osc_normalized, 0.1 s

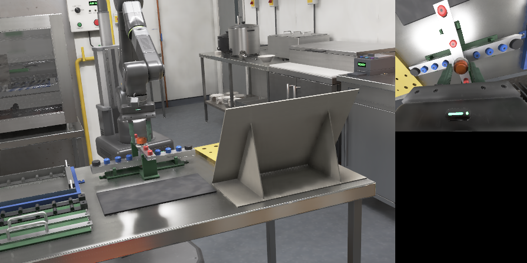R 456 -133 113, 0 0 -100, -38 -93 0, 43. Base. Camera 1858 -686 524, -85 47 -26, 50 86 -8

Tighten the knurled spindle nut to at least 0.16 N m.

[0.001, 0.002, 0.002, 0.014, -0.005, 0.004, 0.95, 0.000, 0.000, 0.000]
